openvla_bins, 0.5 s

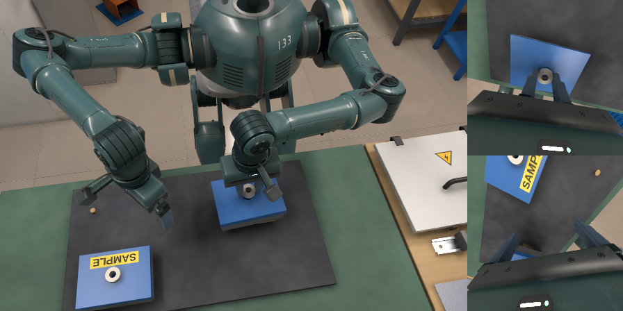R -175 100 739, 1 55 83, -75 -54 37, 110. L 33 74 790, 1 54 84, -97 19 -11, 29. Base. Camera 1669, 0 -54 -84

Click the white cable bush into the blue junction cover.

128 128 128 128 128 128 255 127 134 129 128 128 128 25 128 128 128
